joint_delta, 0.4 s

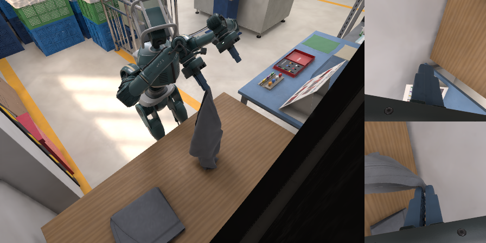R joints 120 33 -72 98 76 -101 -29, 507 -135 1345, 74 -1 -68, 68 0 74, 4. L joints 121 32 -72 98 77 -100 -28, 501 121 1350, 75 0 -66, -66 1 -75, 0. Torso joints 420. Base. Camera 937 -690 1945, -47 44 -76, 72 69 -5

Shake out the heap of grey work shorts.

R500500500501500500500498 L500500500500500500500501 B500500500
